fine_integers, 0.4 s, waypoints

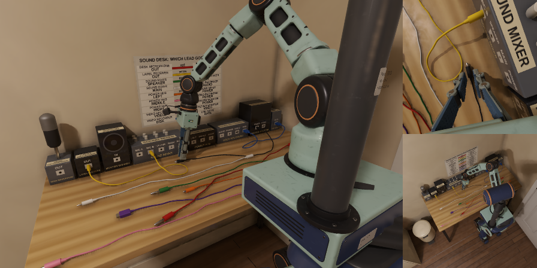R 514 138 39, 3 18 -98, 99 -15 0, 19. Base. Camera -237 444 437, 82 -43 -36, -47 -88 -2
51415,13770,3935,-22856,-19681,-2064,1889,0,0,0

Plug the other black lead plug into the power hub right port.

51454,13716,2147,-22946,-19585,-2073,1891,-3,6,2
